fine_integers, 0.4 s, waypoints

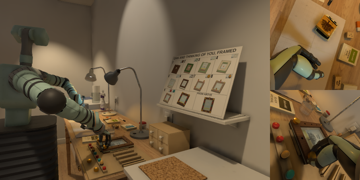R 422 -257 47, -1 1 -100, 86 51 -1, 14, tips 13 24 104, 19 52 105, 3 50 105. L 447 241 113, 90 -15 -42, 33 -41 85, 13, tips 10 -16 105, 17 -43 105, 3 -42 105. Base. Camera 198 -1168 445, 41 91 -9, 91 -41 -1
42180,-25668,4664,-15437,-27156,-26,1413,1251,2432,10404,1915,5161,10530,262,5050,10500,44675,24089,11255,18933,10918,10833,1346,999,-1631,10503,1725,-4311,10547,272,-4162,10481,0,0,0

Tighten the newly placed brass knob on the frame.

42235,-25786,4724,-23692,-20522,-23,26,1514,3888,9907,1754,3996,10126,319,4559,10305,44659,24135,11246,18935,10918,10841,1315,1004,-1609,10504,1722,-4240,10516,312,-4102,10460,-7,10,-2
